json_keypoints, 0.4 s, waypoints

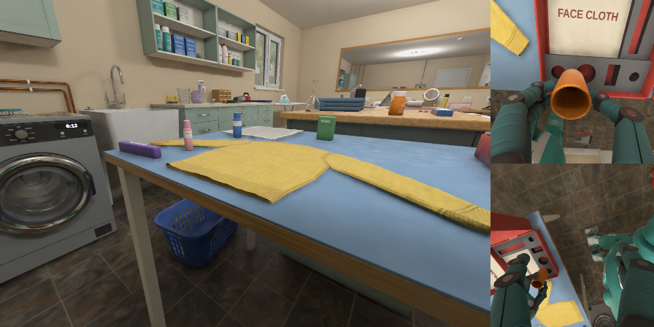R 225 -347 322, 0 0 -100, -96 27 0, 126, tips 0 -75 146, 12 74 147, -12 74 147. L 432 -189 141, -1 0 -100, 2 -100 0, 43, tips 0 30 145, 12 -30 147, -12 -29 146. Base. Head 38 18. Camera 167 58 141, 75 59 -31, 62 -79 0
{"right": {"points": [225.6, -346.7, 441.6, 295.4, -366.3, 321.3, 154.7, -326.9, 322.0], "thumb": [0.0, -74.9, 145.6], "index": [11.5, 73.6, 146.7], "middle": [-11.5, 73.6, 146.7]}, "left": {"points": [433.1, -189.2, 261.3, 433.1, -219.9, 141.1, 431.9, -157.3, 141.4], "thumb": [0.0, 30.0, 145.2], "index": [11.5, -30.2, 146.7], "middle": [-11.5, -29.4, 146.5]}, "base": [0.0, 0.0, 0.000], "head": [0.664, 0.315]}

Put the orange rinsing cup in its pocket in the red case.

{"right": {"points": [221.9, -351.2, 424.7, 294.1, -354.4, 304.2, 148.1, -347.9, 305.2]}, "left": {"points": [433.1, -225.2, 242.3, 433.4, -248.9, 122.3, 432.5, -201.2, 122.4], "thumb": [0.0, 21.6, 142.9], "index": [11.5, -22.5, 145.6], "middle": [-11.5, -22.8, 145.4]}, "base": [-0.2, 0.0, 0.000], "head": [0.663, 0.316]}
